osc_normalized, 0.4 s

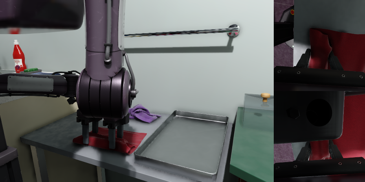R 309 -49 739, -17 -1 -98, 98 6 -17, 47. L 301 62 739, -18 -1 -98, 98 6 -18, 47. Base. Camera -257 -432 1104, 86 44 -25, 44 -90 -4

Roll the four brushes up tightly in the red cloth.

[0.024, 0.000, -0.001, 0.002, 0.126, 0.001, 0.16, 0.025, 0.003, 0.000, -0.007, 0.114, -0.002, 0.15, 0.000, 0.000, 0.000]
